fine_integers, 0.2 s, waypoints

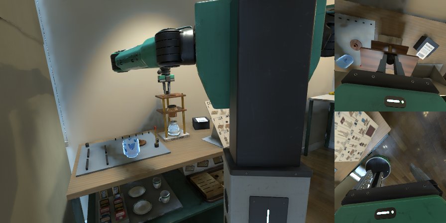R 480 -368 472, 0 0 -100, 0 -100 0, 110. L 659 372 321, 0 0 -100, 51 -86 0, 20. Base. Camera -578 164 461, 96 17 -22, 16 -98 -7
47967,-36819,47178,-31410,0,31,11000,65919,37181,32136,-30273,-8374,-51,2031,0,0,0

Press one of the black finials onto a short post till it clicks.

47972,-36811,47156,-31411,1,18,11000,65907,37144,32037,-30267,-8370,-34,0,2,-2,0
